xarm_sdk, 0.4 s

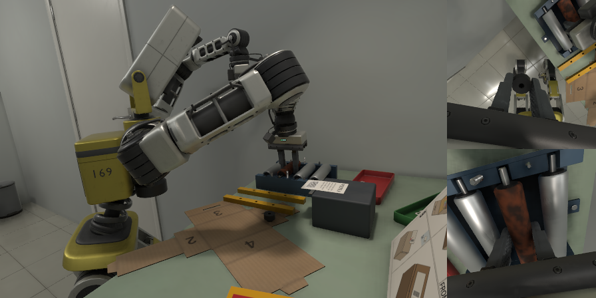R 469 -44 48, 11 9 -99, -64 77 0, 30. L 381 111 270, 0 0 -100, -24 -97 0, 26. Base. Camera 80 -738 301, 24 95 -21, 96 -26 -9
right.set_servo_cartesian([469.1, -43.6, 48.1, -180.0, 8.4, -140.4])
right.set_gripper_position(232)
left.set_servo_cartesian([381.1, 110.8, 269.6, -180.0, 0.2, -13.7])
left.set_gripper_position(199)
base.move(0.0, 0.0, 0.0)

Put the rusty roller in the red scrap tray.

right.set_servo_cartesian([481.1, -55.3, 90.0, -179.8, 8.2, -140.6])
right.set_gripper_position(174)
left.set_servo_cartesian([380.8, 110.8, 269.8, -180.0, 0.1, -13.7])
left.set_gripper_position(172)
